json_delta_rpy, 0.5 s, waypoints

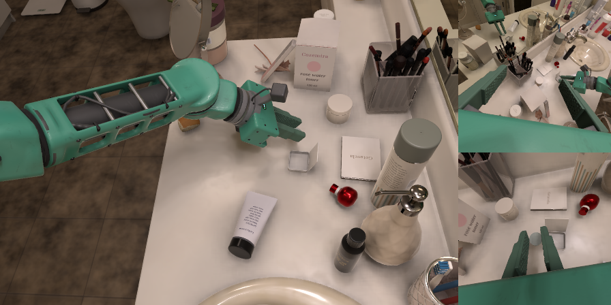R 432 96 60, 74 13 -65, 17 -99 0, 23. L 486 332 328, 47 -68 -57, -84 -54 -5, 104. Base. Camera 385 -345 642, -13 55 -82, 99 6 -11

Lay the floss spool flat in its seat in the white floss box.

{"right": {"position": {"x": 0.6, "y": -38.7, "z": -17.6}, "rotation": {"roll": -0.2, "pitch": -0.2, "yaw": -8.4}, "grip": 0.20}, "left": {"position": {"x": 0.0, "y": 0.1, "z": 0.3}, "rotation": {"roll": 0.1, "pitch": 0.0, "yaw": 0.1}}}
